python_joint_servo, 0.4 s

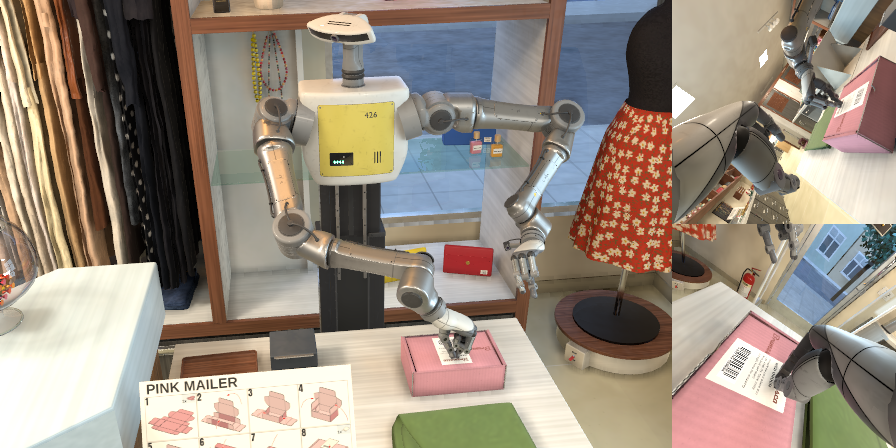R joints 60 7 -66 68 71 -51 -24, 616 187 90, 0 1 -100, 7 100 1, 0, tips 17 43 133, 19 52 134, 7 49 66, -11 47 59. L joints -6 86 -37 129 114 28 -74, 496 401 180, 72 -2 -70, -55 60 -58, 39, tips 12 -13 134, 16 -89 135, 7 -47 80, -11 -43 72. Torso joints 869. Base. Camera 1902 -201 1118, -89 7 -45, 9 100 -3
right.servo_j([1.041, 0.116, -1.156, 1.178, 1.239, -0.887, -0.410])
right.gripper.move(0.000)
right.move_thumb(0.017, 0.043, 0.133)
right.move_index(0.019, 0.052, 0.134)
right.move_middle(0.007, 0.049, 0.066)
right.move_ring(-0.011, 0.047, 0.059)
left.servo_j([-0.107, 1.510, -0.643, 2.244, 1.995, 0.494, -1.286])
left.gripper.move(0.039)
left.move_thumb(0.012, -0.013, 0.134)
left.move_index(0.016, -0.089, 0.135)
left.move_middle(0.007, -0.047, 0.080)
left.move_ring(-0.011, -0.043, 0.072)
torso.move(0.869)
base.move(0.000, 0.000, 0.000)

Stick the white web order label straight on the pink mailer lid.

right.servo_j([1.021, 0.259, -1.131, 1.443, 1.167, -0.963, -0.238])
right.gripper.move(0.043)
right.move_thumb(0.011, 0.007, 0.134)
right.move_index(0.016, 0.089, 0.136)
right.move_middle(0.007, 0.047, 0.079)
right.move_ring(-0.011, 0.043, 0.070)
left.servo_j([-0.109, 1.513, -0.643, 2.250, 1.998, 0.499, -1.290])
left.gripper.move(0.038)
left.move_thumb(0.013, -0.013, 0.134)
left.move_index(0.017, -0.088, 0.135)
